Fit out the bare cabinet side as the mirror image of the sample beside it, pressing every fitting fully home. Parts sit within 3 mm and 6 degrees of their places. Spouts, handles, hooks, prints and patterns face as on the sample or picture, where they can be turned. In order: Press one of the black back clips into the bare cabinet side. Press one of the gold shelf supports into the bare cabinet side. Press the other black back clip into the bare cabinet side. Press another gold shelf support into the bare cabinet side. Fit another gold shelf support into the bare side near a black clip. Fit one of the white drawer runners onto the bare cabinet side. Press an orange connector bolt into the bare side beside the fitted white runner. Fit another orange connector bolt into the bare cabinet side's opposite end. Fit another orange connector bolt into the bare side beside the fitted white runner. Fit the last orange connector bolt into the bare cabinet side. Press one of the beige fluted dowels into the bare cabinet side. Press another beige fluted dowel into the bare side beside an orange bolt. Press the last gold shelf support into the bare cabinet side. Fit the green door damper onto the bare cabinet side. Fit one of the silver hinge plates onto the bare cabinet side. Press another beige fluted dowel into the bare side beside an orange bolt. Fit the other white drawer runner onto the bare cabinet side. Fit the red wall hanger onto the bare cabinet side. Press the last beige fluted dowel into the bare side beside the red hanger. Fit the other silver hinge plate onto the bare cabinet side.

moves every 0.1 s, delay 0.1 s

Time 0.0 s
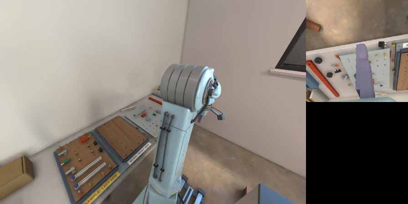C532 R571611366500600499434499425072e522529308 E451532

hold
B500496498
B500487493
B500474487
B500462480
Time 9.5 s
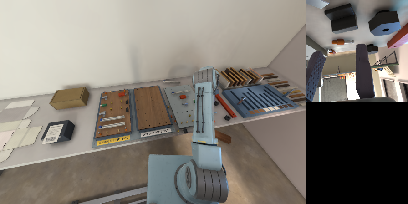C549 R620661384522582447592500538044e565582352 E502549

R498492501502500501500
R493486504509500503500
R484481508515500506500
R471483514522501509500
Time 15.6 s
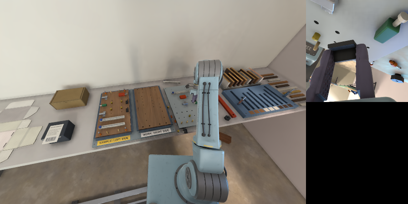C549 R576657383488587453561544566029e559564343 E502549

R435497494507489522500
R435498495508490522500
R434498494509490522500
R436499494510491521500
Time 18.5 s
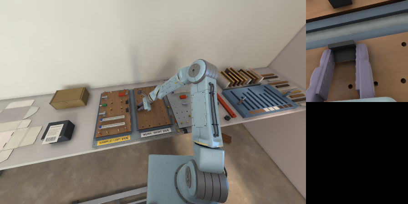C549 R474662373420558483480501598029e555570347 E502549

hold
hold
hold
R500500500500500500510
R500500500500500500506
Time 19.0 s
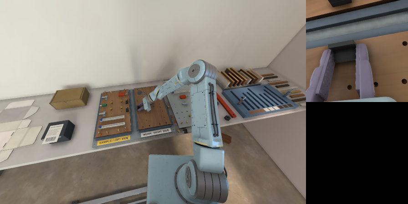C549 R474662373420558483480501598029e555570347 E502549

hold
hold
R500500500501500498500
R499498500503500488500
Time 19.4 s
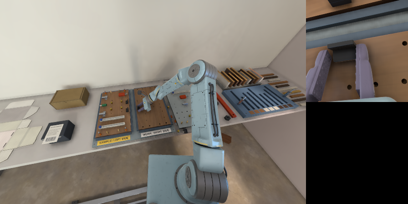C549 R474662373420558483480501598035e555569347 E502549

R498495500504500477500
R497493500505500471500e440462468
R498492500506500469500e444470467
R498492501507500469500e446478468
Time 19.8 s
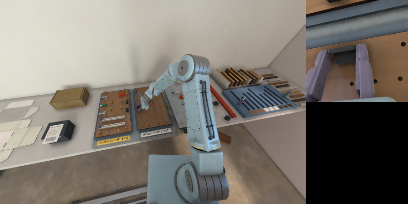C549 R474661373445582487480502598035e533555335 E502549

R498492500507500469500e447486470
R498493500506500468500e449493472
R499493500506501470479e452500475
R501496493505501480500e468498480
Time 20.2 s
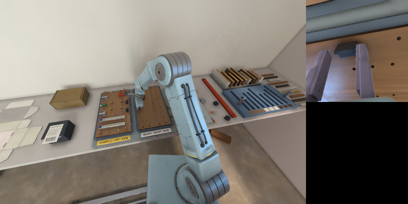C549 R473657373487599496479502598035e511552323 E502549

R503499485502501492465
R504500488
R501500495500500499500
hold
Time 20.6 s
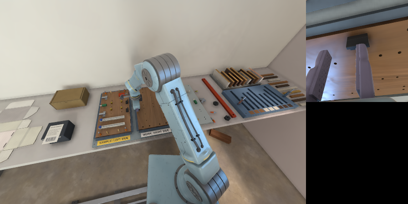C549 R474657369499600499480501598030e508550319 E502549

hold
hold
hold
R500503500
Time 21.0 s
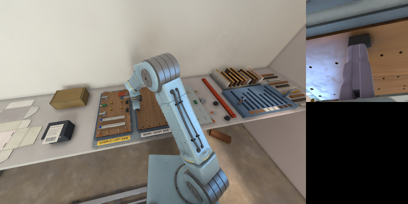C549 R474657368500600499480501598000e508550319 E502549

R500506500
R500510500
R501512499499500500500
R501517498498500499500
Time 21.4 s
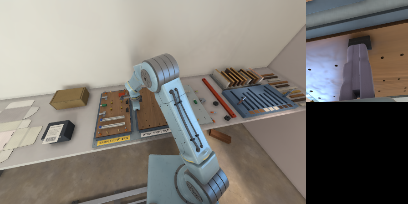C549 R473658369500600499480501598000e508551320 E502549

R502521498
R501521497
hold
hold
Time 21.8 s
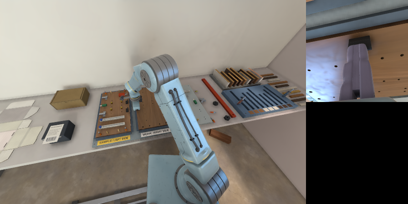C549 R473659369500600499480501598000e507551321 E502549

R501514499
R501505499499500500507
R504494498500498501500
R509483494499495501521
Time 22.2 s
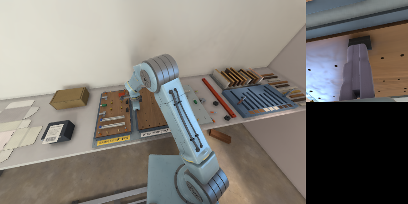C549 R474658368500600499480501598000e509550319 E502549

R525478485497491503500
R541483476495486504500
R551489472494484505500
R553494469494483505500
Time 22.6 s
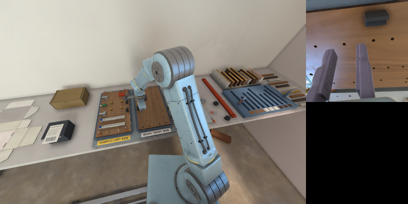C549 R487651361496600494464504593027e523540315 E502549

R554498469495483505500
R554500469495483506500e545487492
R554502469495483506500e544490493
R553504469495484506500e540492493
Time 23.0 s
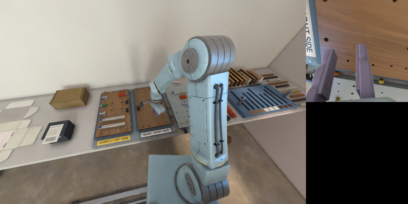C549 R510650348489598484441507581027e543534312 E502549

R552506469495484507500e539495494
R552509470496484507500e538498495
R547512473497486506500
R539514477497488506500
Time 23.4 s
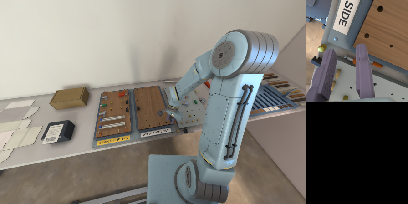C549 R532652334484596475423503564027e559532310 E502549

R526513485497491504500
R515510492
R505506497500499500500
hold
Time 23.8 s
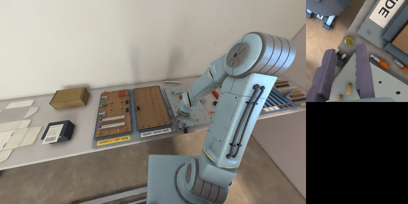C549 R543657329481594471417501556027e565535312 E502549

R500500500
hold
R500501500500500500492
R501508499
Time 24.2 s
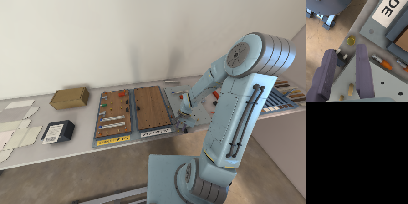C549 R543658329481594471417501556023e565535312 E502549

R502515498
R501519498
R500519498500500501500
R500515498
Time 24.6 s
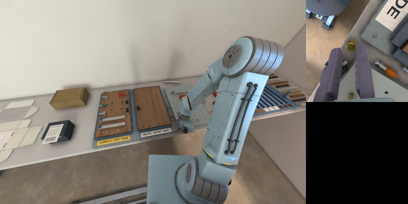C549 R543665328481594471417500556019e567540319 E502549

R501510498500500500500
R501505498
hold
hold
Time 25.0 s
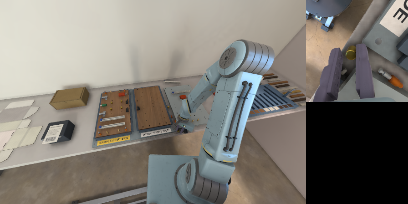C549 R543668327481594471417500556019e567542321 E502549

R500499500500500500481
hold
hold
hold
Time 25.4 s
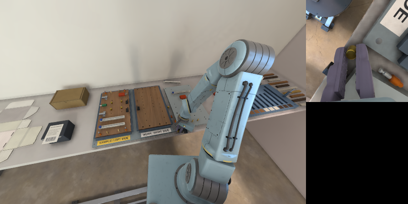C549 R543668327481594471417500556012e567541321 E502549

hold
hold
hold
hold
